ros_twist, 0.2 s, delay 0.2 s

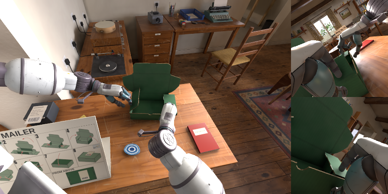R 597 120 847, 57 7 -82, 81 9 57, 28, tips 21 25 153, 22 92 155, 9 54 93. L 528 348 873, 21 -44 -87, -40 78 -49, 13, tips 21 -34 153, 23 -81 154, 9 -54 93. Base. Head 29 48. Camera 184 37 1438, 58 32 -75, 48 -88 0

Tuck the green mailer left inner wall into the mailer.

right_twist: {linear: {x: 0.000, y: 0.000, z: 0.000}, angular: {x: 0.00, y: 0.00, z: 0.00}}
right_gripper: {position: 0.013}
right_thumb: {thumb_x: 0.000, thumb_y: 0.000, thumb_z: 0.000}
right_index: {index_x: 0.000, index_y: 0.000, index_z: 0.000}
right_middle: {middle_x: 0.000, middle_y: 0.000, middle_z: 0.000}
left_twist: {linear: {x: 0.019, y: -0.034, z: -0.051}, angular: {x: 0.39, y: 0.21, z: -0.01}}
left_gripper: {position: 0.014}
left_thumb: {thumb_x: 0.000, thumb_y: 0.000, thumb_z: 0.000}
left_index: {index_x: 0.000, index_y: -0.007, index_z: 0.000}
left_middle: {middle_x: 0.000, middle_y: 0.000, middle_z: 0.000}
cmd_vel: {linear: {x: 0.000, y: 0.000}, angular: {z: 0.00}}
head: {pan: 0.00, tilt: 0.00}
